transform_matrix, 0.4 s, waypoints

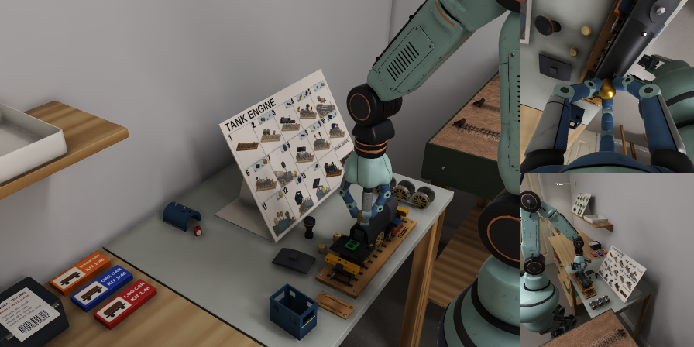R 226 -147 129, 0 0 -100, -93 37 0, 18, tips 0 -17 147, 15 8 146, -15 9 147. Base. Camera 191 708 744, 24 -82 -52, -96 -26 -3
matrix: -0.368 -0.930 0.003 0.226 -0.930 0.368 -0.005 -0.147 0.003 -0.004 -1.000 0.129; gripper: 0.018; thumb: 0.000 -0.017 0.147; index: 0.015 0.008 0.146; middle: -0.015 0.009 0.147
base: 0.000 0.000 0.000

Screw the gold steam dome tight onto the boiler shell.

matrix: -0.368 -0.930 0.002 0.226 -0.930 0.368 -0.005 -0.146 0.004 -0.004 -1.000 0.129; gripper: 0.024; thumb: 0.000 -0.020 0.147; index: 0.018 0.010 0.146; middle: -0.018 0.010 0.147
